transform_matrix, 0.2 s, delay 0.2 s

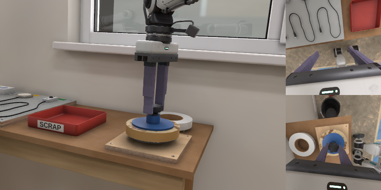R 466 -316 100, 0 0 -100, -97 24 0, 41. L 342 185 180, 0 0 -100, 0 -100 0, 128. Base. Camera -161 -528 253, 92 36 -18, 37 -93 6
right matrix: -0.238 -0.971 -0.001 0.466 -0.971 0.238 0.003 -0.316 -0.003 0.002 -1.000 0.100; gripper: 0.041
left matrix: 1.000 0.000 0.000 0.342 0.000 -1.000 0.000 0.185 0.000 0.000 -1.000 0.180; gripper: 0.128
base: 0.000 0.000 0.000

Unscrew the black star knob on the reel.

right matrix: 0.602 -0.798 0.005 0.465 -0.798 -0.602 0.003 -0.317 0.001 -0.006 -1.000 0.102; gripper: 0.031
left matrix: 1.000 0.000 0.001 0.341 0.000 -1.000 0.000 0.185 0.001 0.000 -1.000 0.181
